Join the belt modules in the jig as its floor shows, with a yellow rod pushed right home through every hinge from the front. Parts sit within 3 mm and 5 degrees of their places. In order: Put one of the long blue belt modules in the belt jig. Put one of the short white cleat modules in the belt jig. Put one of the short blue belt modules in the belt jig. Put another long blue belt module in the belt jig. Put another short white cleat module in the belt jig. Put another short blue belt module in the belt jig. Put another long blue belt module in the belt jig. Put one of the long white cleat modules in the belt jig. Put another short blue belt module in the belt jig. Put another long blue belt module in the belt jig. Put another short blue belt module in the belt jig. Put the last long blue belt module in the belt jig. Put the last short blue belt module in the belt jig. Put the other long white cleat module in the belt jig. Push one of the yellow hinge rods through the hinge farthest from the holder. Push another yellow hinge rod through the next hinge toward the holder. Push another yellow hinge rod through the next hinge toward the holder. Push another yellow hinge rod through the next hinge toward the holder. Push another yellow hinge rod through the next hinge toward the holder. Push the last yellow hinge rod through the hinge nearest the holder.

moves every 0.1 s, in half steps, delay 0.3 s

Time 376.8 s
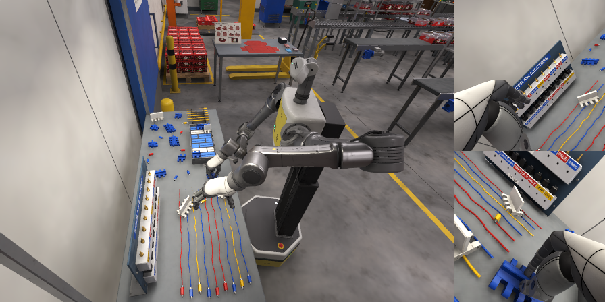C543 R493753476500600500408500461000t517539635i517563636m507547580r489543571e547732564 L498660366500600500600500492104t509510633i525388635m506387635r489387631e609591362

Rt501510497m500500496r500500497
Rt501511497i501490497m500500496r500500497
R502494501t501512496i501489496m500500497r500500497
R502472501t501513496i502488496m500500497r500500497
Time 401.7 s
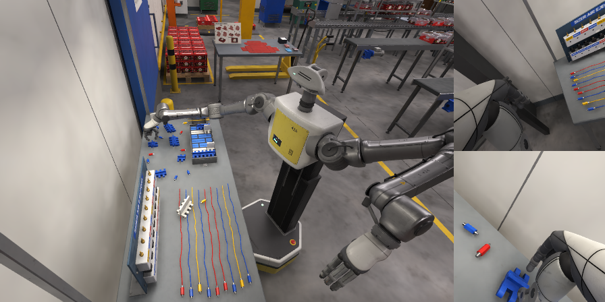C543 R384746552501600500406500467017t515527634i516574635m507547580r489543571e494697570 L590660314500600500586500551104t509510633i525388635m506387635r489387631e683591375

R501528496t500504500i500495500
R500534494499500502500i500495500
R501528496t500503501i500494500
R502516499t501503501i501494500
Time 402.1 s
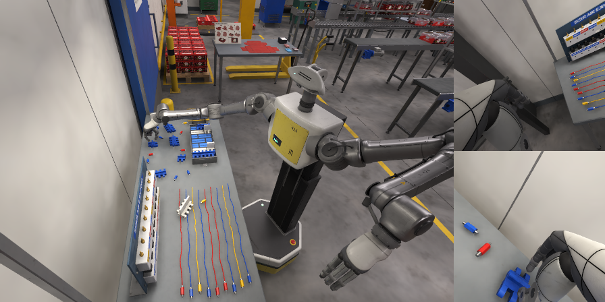C543 R384749551500600500406500467014t515529634i516572636m507547580r489543571e494698569 L590660314500600500586500551104t509510633i525388635m506387635r489387631e683591375

Rt501504500i501494500
Rt501506500i501494500
Rt501505500i501494500
Rt501505500i500500499
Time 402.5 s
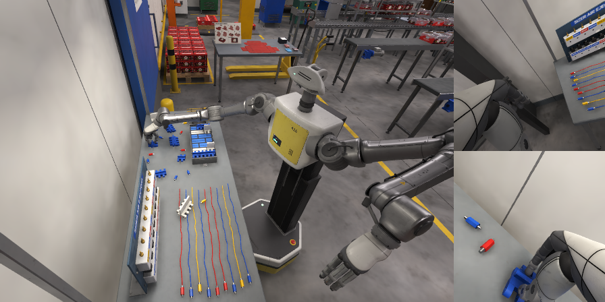C543 R383753550499600500406499467007t516533635i517565636m507547580r489543571e494700568 L590660314500600500586500551104t509510633i525388635m506387635r489387631e683591375

Rt500503499i500496499
Rt501507498i501492498m500500499r500500498
Rt500506498i501491498m500500497r500500497
Rt501509497i502491497m500500496r500500497
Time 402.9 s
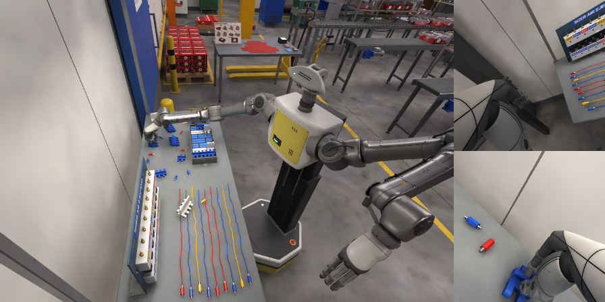C543 R383753550500600500406499467000t516538634i517561635m507547580r489543571e494700568 L590660314500600500586500551104t509510633i525388635m506387635r489387631e683591375

Rt501511497i502490497r500500497
Rt501512496i502489496m500500497r500501497
Rt501513496i501488496m500500497
Rt502514496i502487495m500500497r500501498
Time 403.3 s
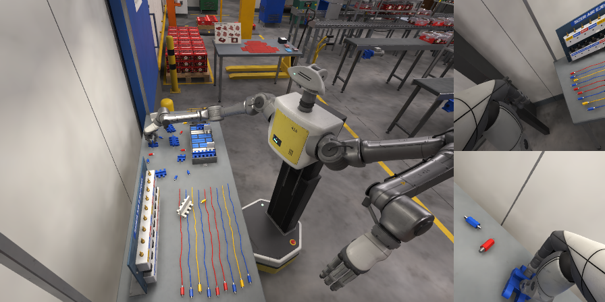C543 R383753550499600500406499467000t517539634i518558636m507547576r489543568e494700568 L590660314500600500586500551104t509510633i525388635m506387635r489387631e683591375

R502498501t501515495i502486494m500500497r500501498
Rt502516495i503485494r500501498
Rt502517494i503484494m500501498r500501498
Rt502518493i503483493m500501498r500501498
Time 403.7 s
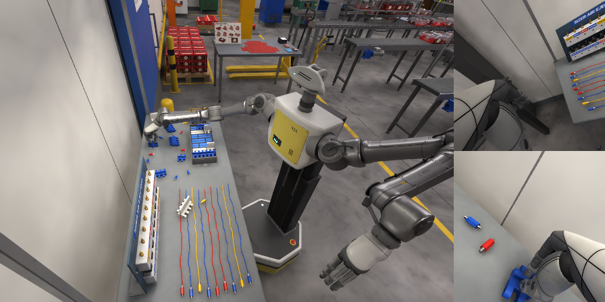C543 R383753550499600500406499467000t517539634i518558635m507547572r489545565e494700568 L590660314500600500586500551104t509510633i525388635m506387635r489387631e683591375

Rt502519493i503481492
R502482501t502519493m500500498r500500498
R502454501t502519493
R506424500500496500500t502519493i501481491r500500499
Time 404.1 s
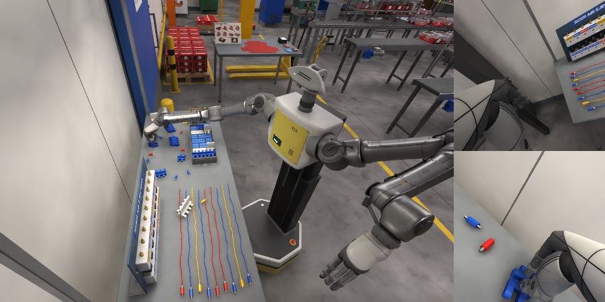C543 R383753551499600500406499467000t517540634i518558636m507549570r489546562e494700568 L590660314500600500586500551104t509510633i525388635m506387635r489387631e683591375

R512400497500494500500t502519493m500500499
R524392496500488500500
R538398496500482500500
R552422494499474498500
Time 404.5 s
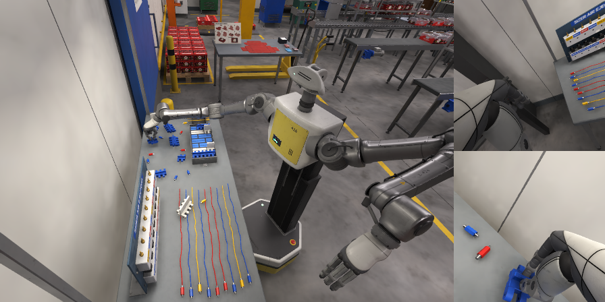C543 R384740551499600500406499465000t517540634i518558635m507548568r489546561e494696573 L590660314500600500586500551104t509510633i525388635m506387635r489387631e683591375

R562450494498468499500
R571476493498464499500
R575490492498462499500
R577496492498460499500
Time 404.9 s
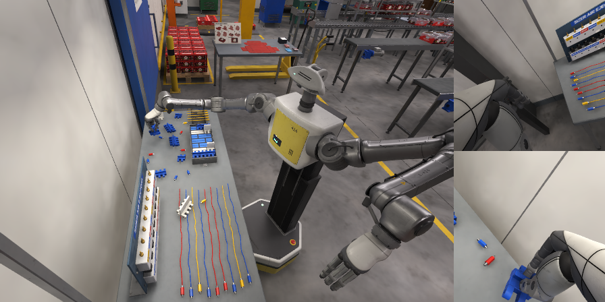C543 R394723549499600500414499449000t517540634i518558635m507548568r489546561e499690583 L590660314500600500586500551104t509510633i525388635m506387635r489387631e683591375

R578498491498460499500
R578500491499460498500
R578500491499460498500
R577500492498460499500
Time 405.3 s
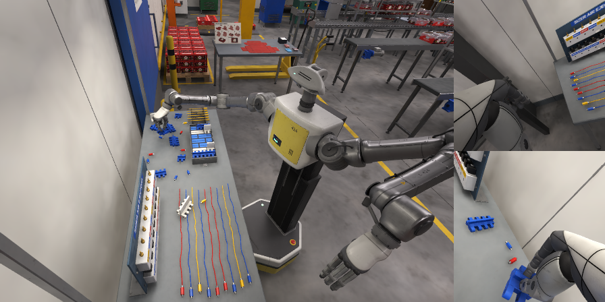C543 R410722548498600499431498427000t517540634i518558635m507548568r489546561e508689592 L590660314500600500586500551104t509510633i525388635m506387635r489387631e683591375

R578500491498460499500
R578498491498460499500
R577498492498460499500
R577500492499460496500
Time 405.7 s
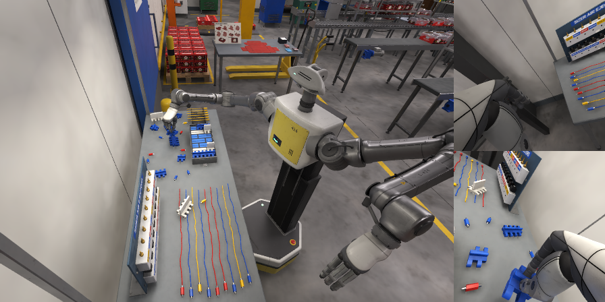C543 R426722546498600498455498411000t517540634i518558635m507548568r489546561e516689598 L590660314500600500586500551104t509510633i525388635m506387635r489387631e683591374

R578500491499460496500
R578500491499460498500
R577500494498460499500
R573504493497464497500
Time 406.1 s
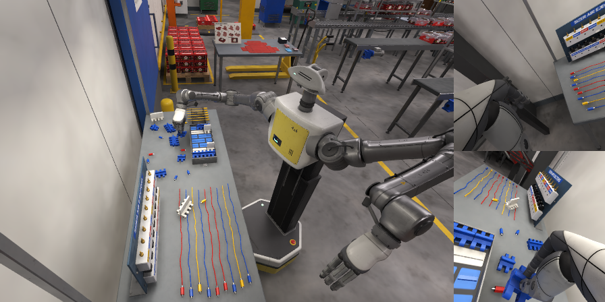C543 R442722544499600498483498402000t517540634i518558635m507548568r489546561e522688602 L590660314500600500586500551104t509510633i525388635m506387635r489387631e683591374

R564510493499468496500
R547526496499476498500
R524544498499486498500
R510554499
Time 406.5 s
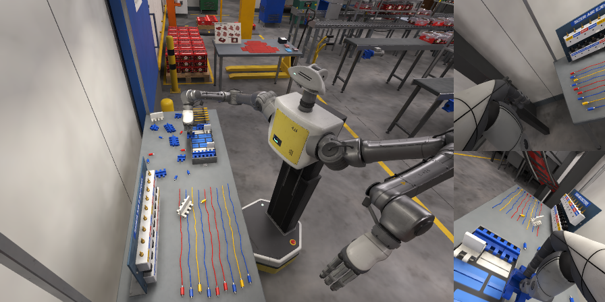C543 R457723542501600497509497400000t517540634i518558635m507548568r489546561e528688604 L590660314500600500586500551104t509510633i525388635m506387635r489387631e683591374

R504552501
R504538501
R502518501
hold
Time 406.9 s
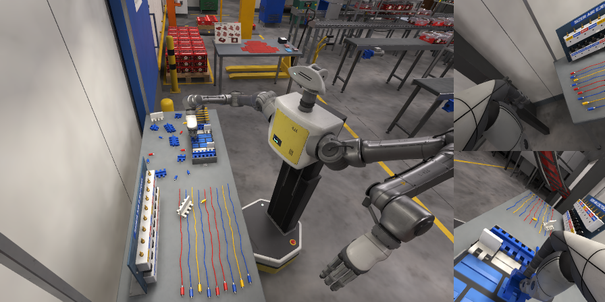C543 R460733542502600497515497401000t517540634i518558635m507548568r489546561e530693603 L590660314500600500586500551104t509510633i525388635m506387635r489387631e683591374

hold
hold
R503500495500504500500
R502502493502508499500
R503504497
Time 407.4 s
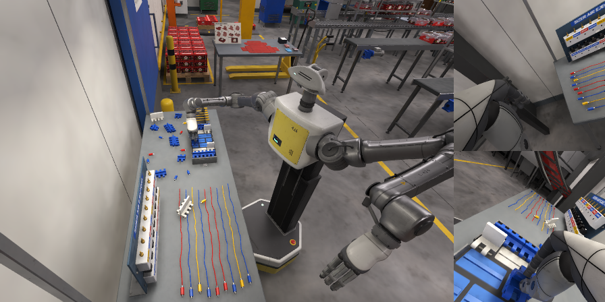C543 R460736542502600497515497401000t517540634i518558635m507548568r489546561e530694603 L590660314500600500586500551104t509510633i525388635m506387635r489387631e683591374

R502504499
R502506501
R502508501
R502512501
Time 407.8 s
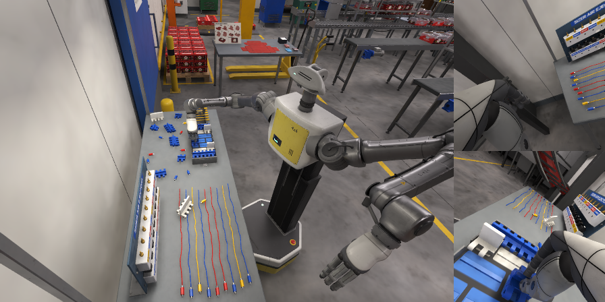C543 R460737541502600498511497401000t517540634i518558635m507548568r489546561e531695602 L590660314500600500586500551104t509510633i525388635m506387635r489387631e683591374

R502514499
R502514499
R502514499
hold
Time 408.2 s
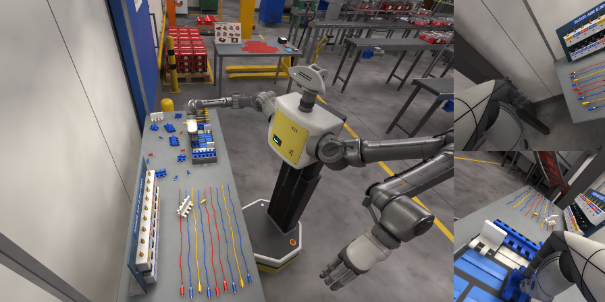C543 R460739541502600498511497401000t517540634i518558635m507548568r489546561e531696602 L590660314500600500586500551104t509510633i525388635m506387635r489387631e683591374

hold
hold
Rt502510497i501491497
R502496501t500499500i500499500
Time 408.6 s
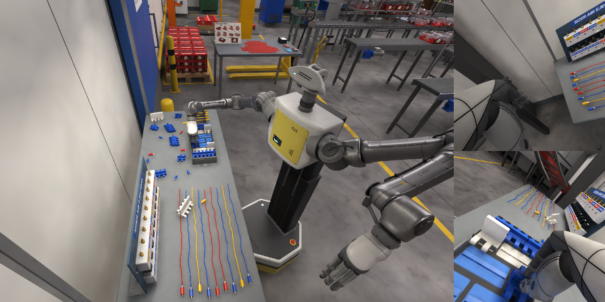C543 R460742541502600498511497401000t517540634i518558635m507548568r489546561e532697602 L590660314500600500586500551104t509510633i525388635m506387635r489387631e683591374

Ri500501500
hold
Rt500500499i500501500
R502496499t500499500
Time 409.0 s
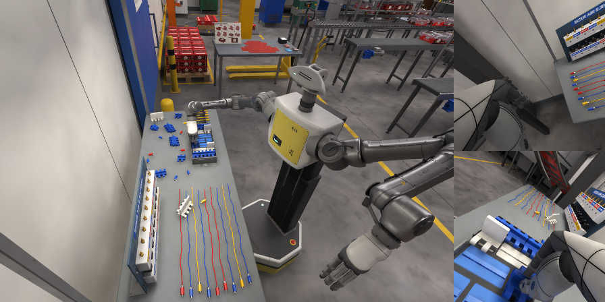C543 R460742541502600498511497401000t516538634i518559636m507548568r489546561e532696602 L590660314500600500586500551104t509510633i525388635m506387635r489387631e683591374

R502484499t499496500i499505500m500500501r500500501
R500470500t499492500i499510499m500500502r500498505
R496466493t498490500i499513500m500499507r500497507
R487472483500498500500t499494500m500499505r500498507
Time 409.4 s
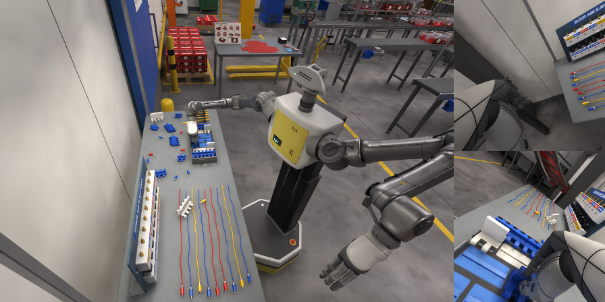C543 R460740541502600498511497401003t516536634i517561636m507548568r489546561e531696602 L590660314500600500586500551104t509510633i525388635m506387635r489387631e683591374

R466480459500496500500m500499507r500500505
R444488438501494502500m499500506r500500503
R432494423501492502500r500500502
R428496418501492502500e412514428
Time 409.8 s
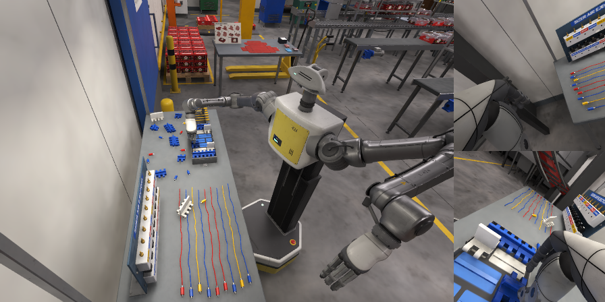C543 R456735537502600498513498401017t515527634i517574636m507547575r489543569e525694600 L590660314500600500586500551104t509510633i525388635m506387635r489387631e683591374

R428496416501490502500m500500501
R429496413501490502500
R429496413501492502500m500500501
R430498415499492504500
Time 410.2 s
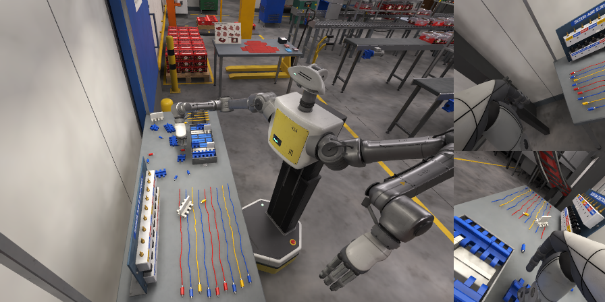C543 R441734520502600499519498402017t515527634i517574636m506547579r489543571e507696586 L589660314500600500586500551104t509510633i525388635m506387635r489387631e683590374

R428498416499492504500
R428498416501492504500
R428502418501492504500
R433510421501492502500
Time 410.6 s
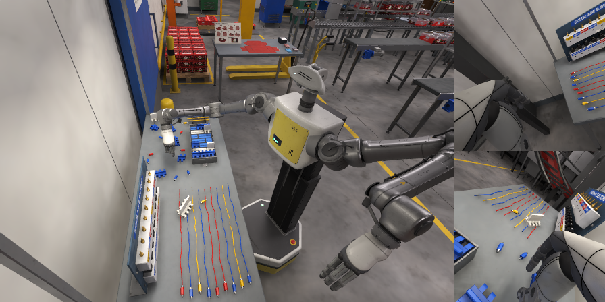C543 R425734502501600499525499403017t515527634i517574636m507547580r489543571e490695566 L590660314500600500586500551104t509510633i525388635m506387635r489387631e683590375

R447526435501492502500
R463540456
R482548478499498504500
R494546493
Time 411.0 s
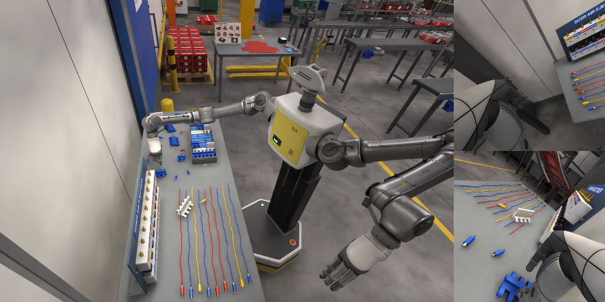C543 R410737485501600500531499405017t515527634i517574636m507547580r489543571e477690544 L590660314500600500586500551104t509510633i525388635m506387635r489387631e683590375

R501532502
R501512502501500502500
hold
hold
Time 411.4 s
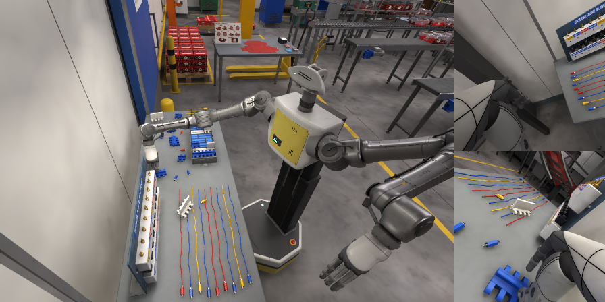C543 R408746482500600499532499405017t515527634i517574636m507547580r489543571e476691537 L590660314500600500586500551104t509510633i525388635m506387635r489387631e683590375

R502512501t500502500i499497500
R502528501t501505500i500494500
R502534501i500493500
R502528501500500500500t501504500i501493500
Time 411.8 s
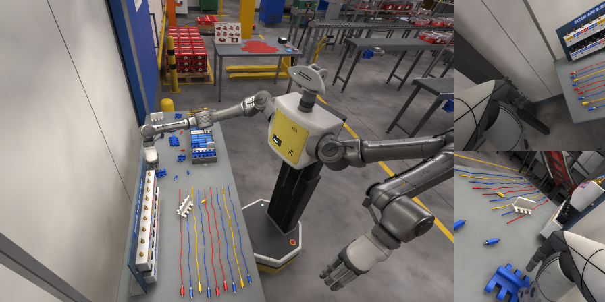C543 R407747482500600500533500405017t515528634i516574636m507547580r489543571e476692536 L590660314500600500586500551104t509510633i525388635m506387635r489387631e683590375

R502516501t501504500i501493500
Ri501493499
Rt501504500i501493499
Rt501504500i500499500
